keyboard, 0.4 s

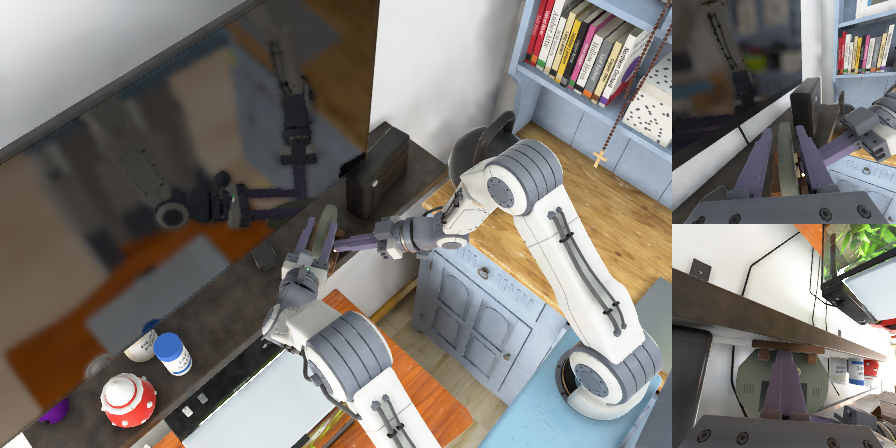R -36 1131 681, -89 44 13, -15 0 -99, 0. L -70 1041 671, 23 19 95, 97 7 -25, 34. Camera 1156, -3 84 54, 100 4 0

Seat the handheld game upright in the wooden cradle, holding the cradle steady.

R> d1 r8 L> a6 r4 s24
